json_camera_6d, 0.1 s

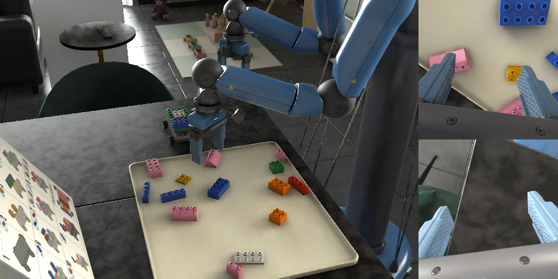R 82 -223 1668, 0 84 54, 70 38 -60, 94. L -3 31 1277, 1 84 54, -64 41 -64, 78. Base. Camera 1542, -1 -85 -53
{"right": {"position": [0.082, -0.223, 1.668], "rotation": [0.713, -0.374, 0.593, 0.701, 0.384, -0.601], "gripper": 0.094}, "left": {"position": [-0.003, 0.031, 1.277], "rotation": [0.765, 0.342, -0.545, -0.644, 0.414, -0.644], "gripper": 0.078}, "base": [0.000, 0.000, 0.000]}

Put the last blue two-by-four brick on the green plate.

{"right": {"position": [0.082, -0.223, 1.668], "rotation": [0.713, -0.374, 0.593, 0.701, 0.384, -0.601], "gripper": 0.094}, "left": {"position": [0.014, 0.061, 1.245], "rotation": [0.847, 0.276, -0.454, -0.532, 0.452, -0.716], "gripper": 0.078}, "base": [0.000, 0.000, 0.000]}
